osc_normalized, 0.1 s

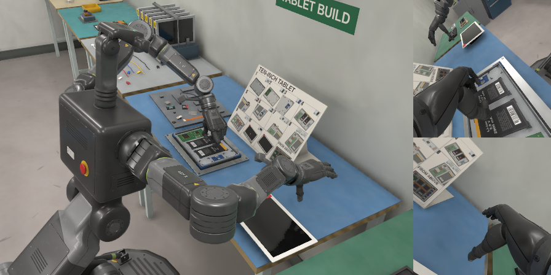R 475 -481 105, 41 -8 -91, 91 -4 42, 96, tips 15 -12 123, 21 106 124, 4 106 125, -13 107 122, -28 104 102. L 433 -45 47, -6 0 -100, 19 98 -1, 26, tips 16 -18 107, 16 -75 108, 6 -43 74, -10 -40 66, -21 -39 59. Base. Camera -371 -975 878, 54 64 -55, 77 -64 1

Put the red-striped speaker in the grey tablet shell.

[0.000, 0.002, 0.001, 0.000, 0.000, 0.000, -1.00, 0.000, 0.000, 0.000, 0.000, 0.000, 0.000, 0.000, 0.000, 0.000, 0.000, 0.000, 0.000, 0.000, 0.000, 0.000, 0.009, 0.026, 0.018, -0.041, -0.055, 0.086, 0.45, 0.000, 0.000, 0.000, 0.000, 0.000, 0.000, 0.000, 0.000, 0.000, 0.000, 0.000, 0.000, 0.000, 0.000, 0.000, 0.000, 0.000, 0.000]
